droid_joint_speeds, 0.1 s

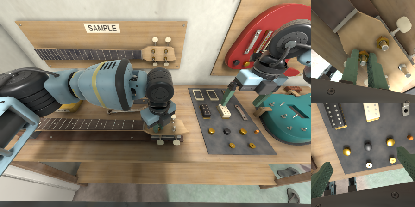R joints 129 58 -89 107 -81 99 50, 479 -309 1016, 0 0 -100, -1 -100 0, 110. L joints 118 13 -90 103 90 -90 -55, 428 -9 923, 0 0 -100, 58 -82 0, 16. Torso joints 398. Base. Camera 197 0 1303, 69 0 -72, 1 -100 0

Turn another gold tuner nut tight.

[0.00, 0.00, 0.00, 0.00, 0.00, 0.00, 0.00, 0.01, -0.04, 0.00, 0.04, -0.01, -0.02, -0.04, -1.59, 1.00, 0.000, 0.000, 0.000, 0.00]
